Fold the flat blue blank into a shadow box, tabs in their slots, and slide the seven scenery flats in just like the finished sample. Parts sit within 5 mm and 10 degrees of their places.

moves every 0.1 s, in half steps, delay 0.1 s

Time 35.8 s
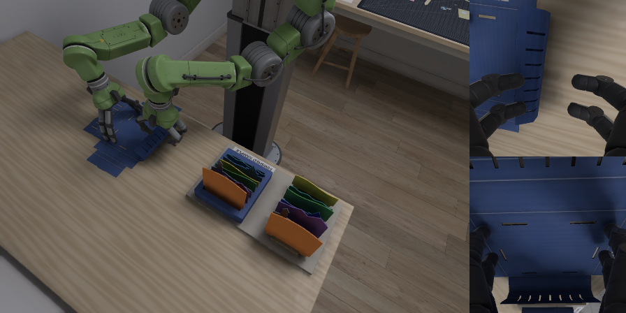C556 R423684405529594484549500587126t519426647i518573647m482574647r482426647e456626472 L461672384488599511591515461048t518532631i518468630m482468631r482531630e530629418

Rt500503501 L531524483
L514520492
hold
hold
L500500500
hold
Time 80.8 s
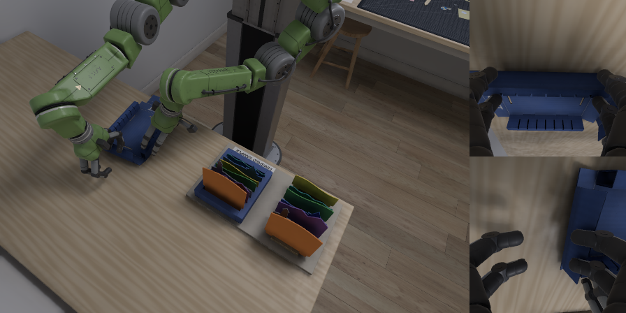C556 R422680367513598516528481594048t518468631i518532630m482532630r482468631e444608427 L454679392467593514460500408116t518566647i518434647m482434646r482567646e538632424

R514528534502492501500
R512528530499488502500
R512526530498482503500 Lm500509503
R513524533495478504500 Lr500491503
R511518532489478503500i500503502
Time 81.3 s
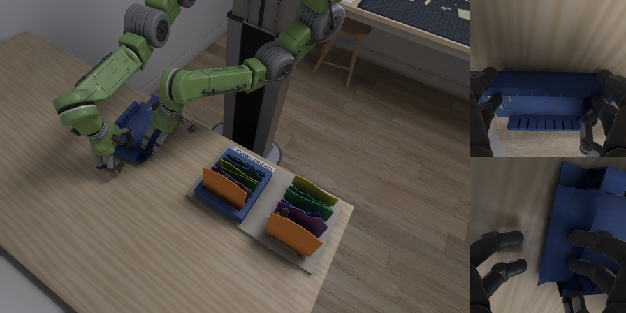C556 R426686375508598516516483597046t518468631i518530629m482532630r482468631e449616436 L454679392467593514460500408116t518566647i518434647m482434646r482566647e538632424

R510512529482478499500 Lr500491502
R509508524475478495500
R507508523473476491500
R505502519476478490500i500501501r500502500
R505496515477480491500r500503499
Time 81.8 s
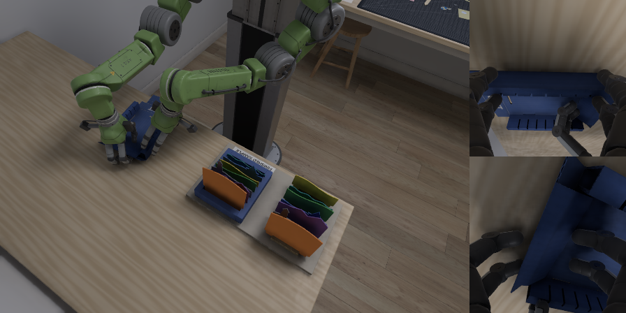C556 R428688381511599497495504600050t518468631i518533631m482532630r482465631e454624453 L454679392467593514460500408116t518566647i518434647m482433646r482566646e538631424

R503496507481478493500r500504499
R502496501486476496500i500498500r500505498 Lm500510503
R501498498492480498500r500507498
R499500497496484500500i500496500r500508497
R499500497497486498500i500495500r500509497 Lm500511503
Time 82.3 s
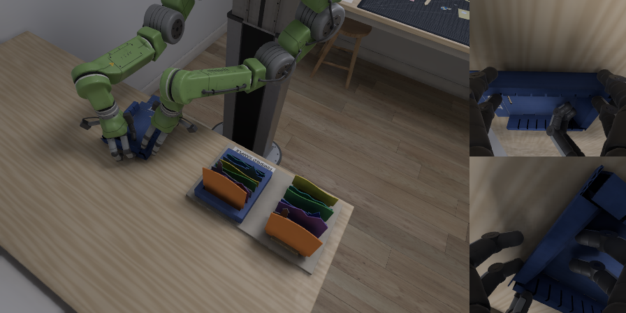C556 R429687382515598489480514597053t518468631i518537631m482532630r482463632e454626457 L454679392467593514460500408116t518566647i518434647m482433647r482566646e538631424

R498500499497486498500i500493499r500510496
R497500498496484500500i500492499 Lr500491503
R498500496495486501500i500492499r500511495
R498500496499494502500i500493499
R498500499503500502500i500493499r500509496
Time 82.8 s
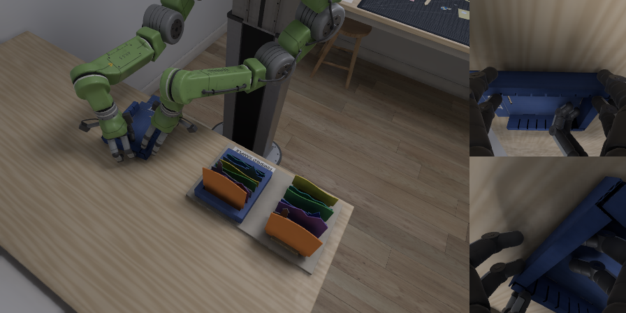C556 R428687381515598489475514596050t518468631i518534631m482532630r482467631e454626456 L454679392467593514460500408116t518566647i518434647m482433647r482566647e538632424

R499500502504506500500r500509496 Lm500511503
R501500503502510497500 Lr500490502
R501500503501508498500r500509497
R499500502500510500500
R499498502502518497500 Lm500512503
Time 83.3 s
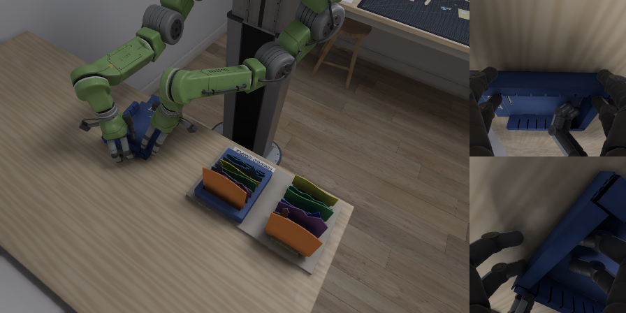C556 R428687381514599491484512598047t518468631i518531631m482532630r482470629e454626456 L454679392467593514460500408116t518566647i518434647m482433647r482566646e538631424

R499498502505526496500r500506498
R498496499507532500500i500498499r500505499
R499496497510534503500i500500499r500502500
R499494495511534504500i500503500r500499501 Lm500513503
R498494496510532506500i500504501r500495502
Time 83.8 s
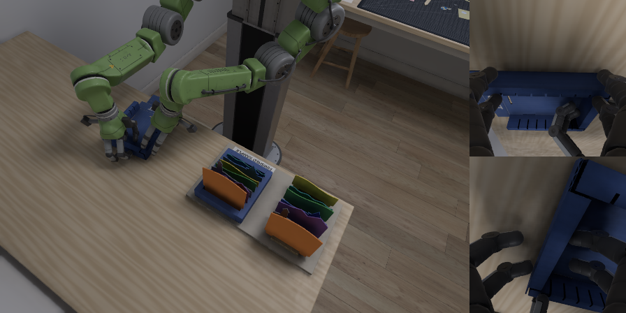C556 R428686381512599494513505599045t518468631i518528630m482532630r482474629e454625454 L454679392467593515460500408116t518566647i518434647m482433647r482566646e538631424

R498496496507520504500r500494502
Lr500490503
R500500500i500501500
hold
R500494500r500499500
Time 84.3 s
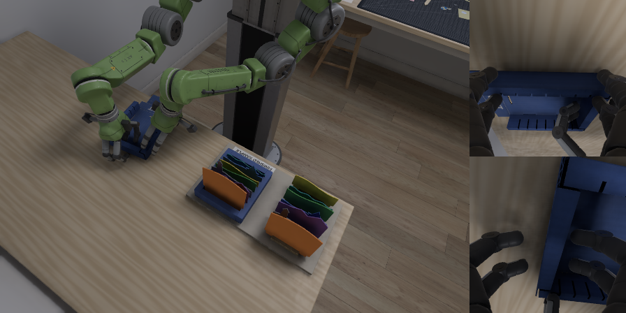C556 R428686380509599496521502598048t518468631i518532631m482532630r482469630e454625453 L454679392467593515460500408116t518566647i518434647m482434647r482567646e538631424

R500468500
R501440505
R510444534499502502500
R524466565500502504500
R532488587499502506500
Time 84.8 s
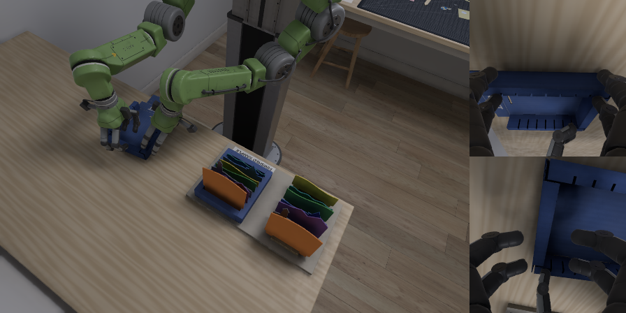C556 R430675387507600495522503597048t518468631i518532631m482532630r482468630e457623460 L454679392467593515460500408116t518566647i518434647m482433647r482566647e538631424

R534500595499502506500
R536508596500502504500 Lr500489503
R536510596500502504500 Lm500513502
R538510597501502505500
R536508596501502505500
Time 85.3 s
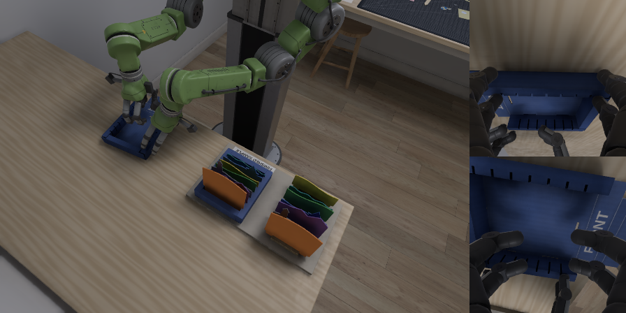C556 R441676416501600492524507597048t518468631i518532631m482532630r482468630e470627487 L454679392467593514460500408116t518566647i518434647m482434646r482567646e538632424

R534508592500502504500
R532508587500500504500e537512590 Lr500488503e499502502
R529508573502500504500e529520573 Le499500502
R522506557503502502500 Lr500487503
R510504529502502501500 Lm500512504
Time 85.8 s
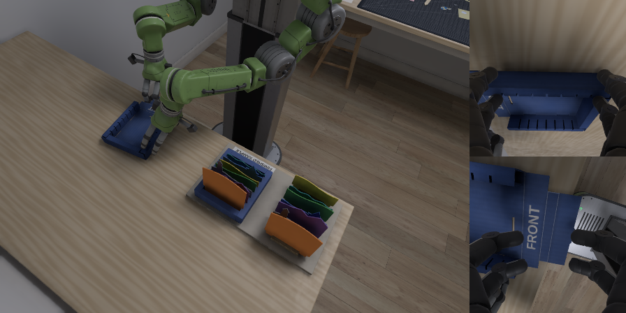C556 R448677434497600491525509596048t518468631i518532631m482532630r482468630e479629509 L454679392467593514460500408116t518566647i518434647m482434646r482567646e538631424

R502502508
R500502500
Lr500487503
Lr500487503
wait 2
R498502496 Lr500486503
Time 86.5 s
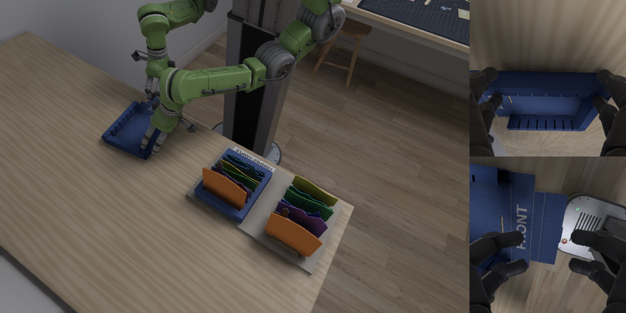C556 R449677436497600492525509596048t518468631i518532631m482532630r482468630e480628510 L454679392467593515460500409116t518566647i518434647m482434647r482567647e538631424

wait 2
Lm500513503
hold
R500514500497504501500
R502534501492514502500
R503544502487520502500
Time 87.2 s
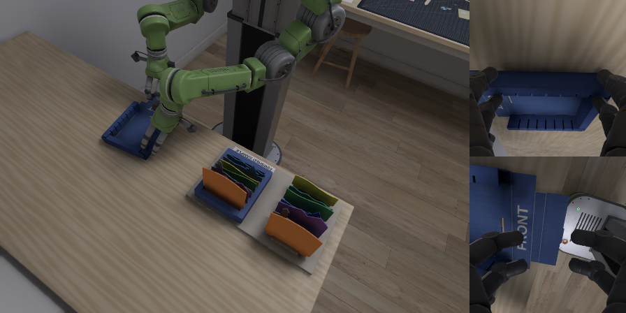C556 R449679435496599490528510596048t518468631i518532631m482532630r482468630e480630512 L454679392467593515460500409116t518566647i518434647m482434647r482566647e538631424

R504546500487520502500 Lr500486502
R502540501486514503500
R500534500481506508500 Lm500513502
R499524495478504510500
R497514489479504508500 Lr500485503
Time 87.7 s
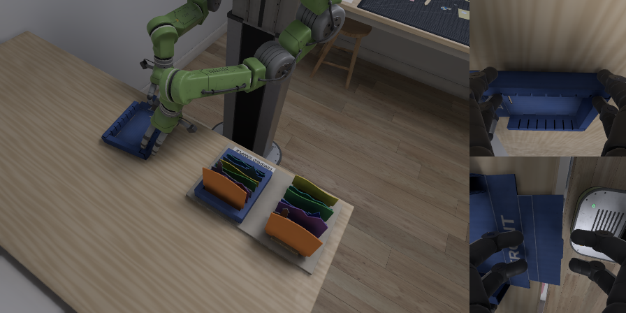C556 R449690435490597477539525589048t518468631i518532631m482532630r482468630e484632522 L454679392467593515459500409116t518566647i518434647m482434646r482566646e538631424

R493506484485508505500
R490504478493514503500 Lm500513503
R490498478502516501500 Lr500485504
R494492487509512496500
R496488491512508491500
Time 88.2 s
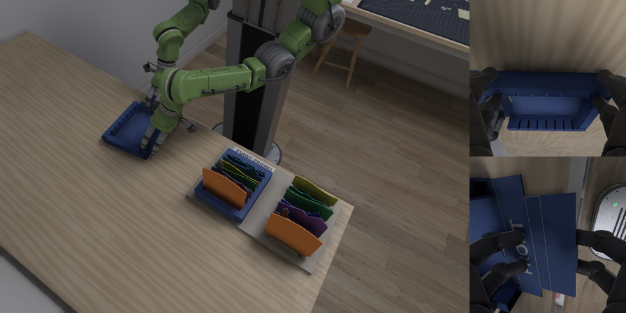C556 R447691431484595472547533582048t518468631i518532631m482532630r482468630e481634520 L454679392467593515459500409116t518566647i518434647m482434646r482566646e538631424

R499488495514506492500 Lm500513504
R498488492514508492500
R499490490511512493500
R498494487508518495500
R498496487504522500500m500499500
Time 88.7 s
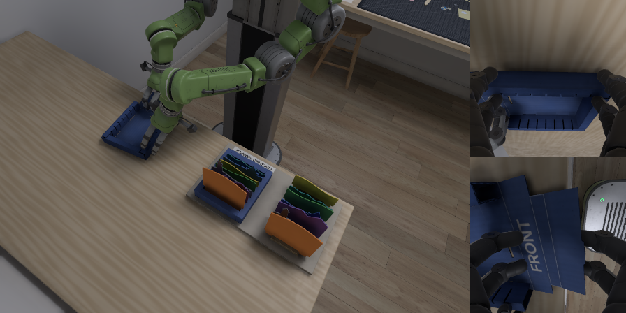C556 R447688429488598483556520580048t518468631i518532631m482533631r482468630e478635511 L454679392467593515459500409116t518566647i518434647m482434647r482566647e538631424

R499496490504526505500
R497496489504530509500
R498492487504522505500m500498499
R498486485504502493500m500497499
R496478479506492485500m500496499 Lm500513503
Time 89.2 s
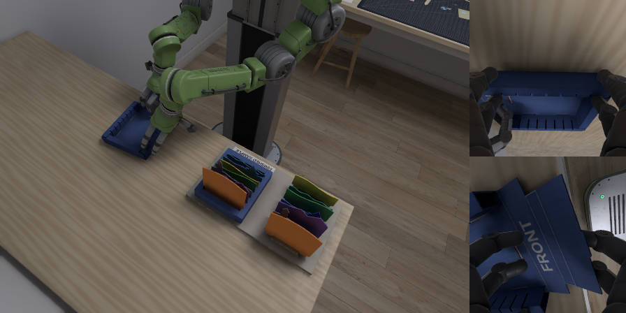C556 R447686427484598490570518569048t518468631i518532631m482534631r482468630e475636506 L454679392467593515459500409116t518566647i518434647m482434647r482566647e538631424

R497472475511492486500
R497474477512496488500
R497486486m500496499
hold
hold
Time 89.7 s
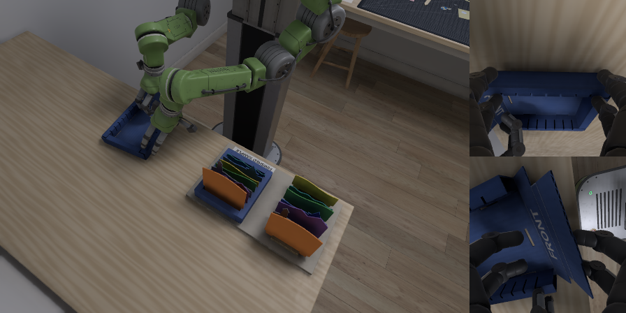C556 R446681423492600496569508572048t518468631i518532631m482532631r482468630e473635497 L454679392467593515459500409116t518566647i518434647m482434647r482566647e538631424

Rm500497498 Lm500513502
R496494491501500498500 Lr500486503
R494484475505500496500
R491480464505500491500
R491486464500500488500 Lm500513503
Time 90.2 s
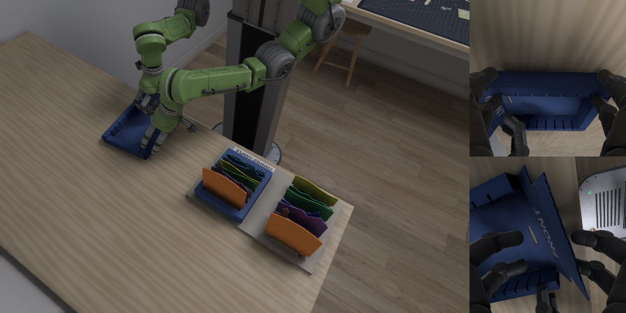C556 R445679420494600498569506572048t518468631i518532631m482531630r482468630e471633491 L454679392467593514460500409116t518566647i518434647m482434646r482566647e538631424

R494494475496502488500
R500502493
R507512516499504495500
R518528541503504495500m500499500
R522538553504506493500 Lm500514504
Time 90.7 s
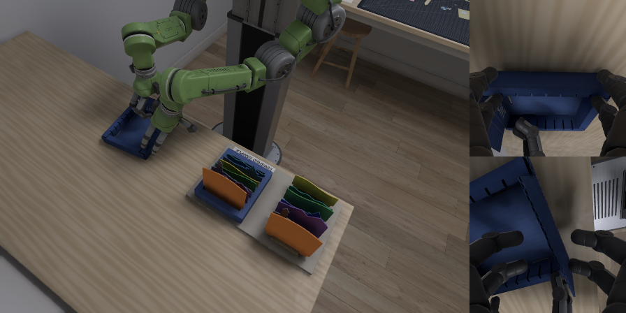C556 R447681420502600497571501571048t518468631i518532631m482530629r482468630e472634492 L454679392467593514460500409116t518566647i518434647m482434646r482566647e538631424

R522538553501508494500m500500501
R517532538498514492500m500501501
R507524516498524492500 Lr500487503
R499516502500530493500m500501500
R498512496504534493500 Lm500514503
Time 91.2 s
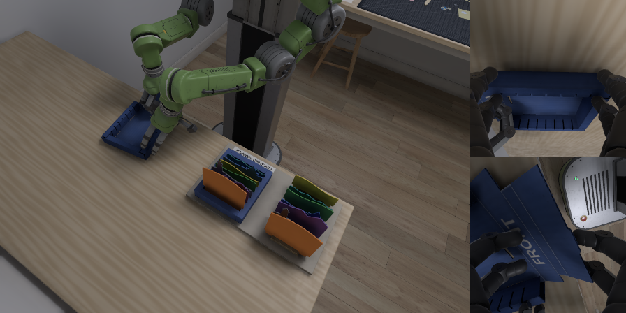C556 R450687428507600495580497560049t518467630i518532631m482533631r482468630e476637501 L454679392467593515459500409116t518566647i518434647m482434647r482566647e538631424

R497508493505536491500t500502501
R495506492504536493500m500497499
R496504491506534494500m500496499
R497504489508532495500m500495499
R496502488505526499500t500501501m500495499
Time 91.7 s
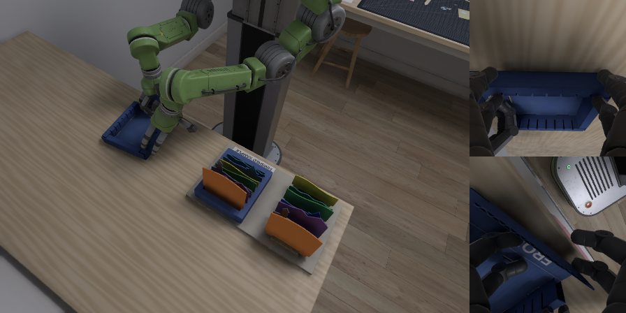C556 R450688427511599496595491531047t518469630i518532631m482534630r482468630e475638498 L454679392467593515459500409116t518566647i518434647m482434647r482566647e538631424

R496502491500516500500m500495500
R498498496497502505500m500494500
R501496503498488511500t501500501 Lm500513503
R504492509501476510500m500493499
R505488515503470507500m500494499
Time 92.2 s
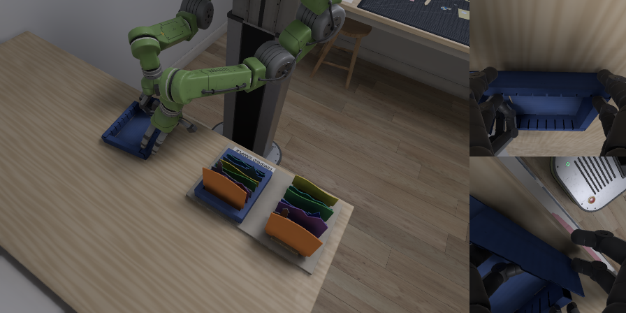C556 R450687427506600495593496536048t519468632i518532631m482531631r482468630e475638500 L454679392467593515459500409116t518566647i518434647m482434647r482566647e538631424

R508490519502472504500 Lr500486502
R508496521501478503500t500502499m500498500
R508502519498488499500t500502498m500500499 Lm500513503
R507512516499496495500m500501500
R504514509502506489500t499503499m500502500
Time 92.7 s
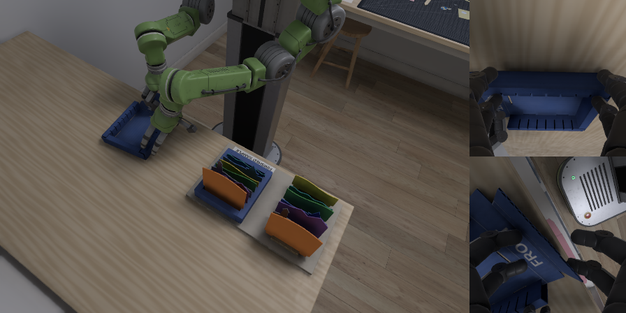C556 R451686431505600496586498552050t519466631i518532631m482529630r482468630e477636504 L453679392467593515459500409116t518566647i518434647m482434647r482566646e538631424

R502508501502518485500
R498504496501526482500t499505500m500501499 Lr500487503
R497504493502532480500
R500504493505532484500t500505501
R501508494505528487500
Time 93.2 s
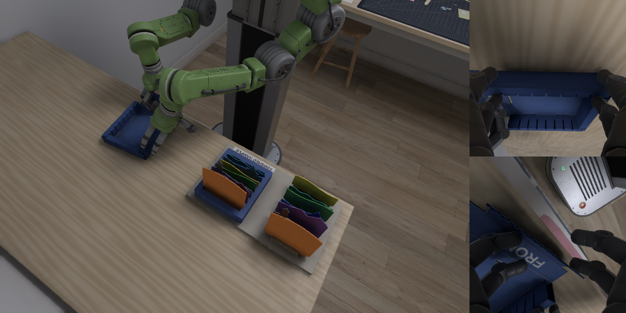C556 R451686430516599494593487535049t518467630i518532631m482533631r482468630e477637500 L453679392467593515459500409116t518566647i518434647m482434647r482566646e538631424

R502508497504520493500t500505502
Rm500497499 Lr500487504
R504506500500500500500t501504502
R505504503496488502500t501504502m500495498 Lm500513502
R504504500495478509500t501504501
